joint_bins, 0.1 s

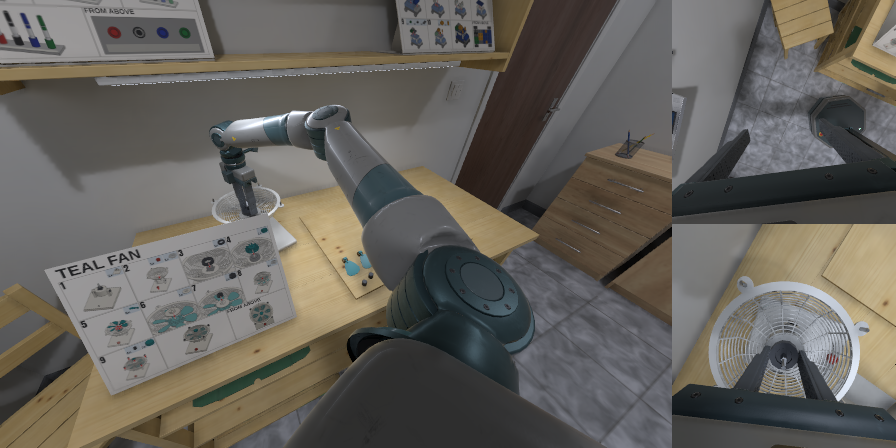R joints 100 42 -113 61 -75 80 110, 740 -438 123, 0 0 -100, -100 7 0, 51. L joints 14 116 5 111 121 -98 21, 378 533 385, 0 0 -100, 0 -100 0, 128. Torso joints 671. Base. Head -56 40. Camera 103 -69 606, 43 -63 -64, -83 -56 0

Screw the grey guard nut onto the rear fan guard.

129 128 126 129 129 127 168 81 128 128 128 128 128 128 128 255 128 128 128 128 128 128
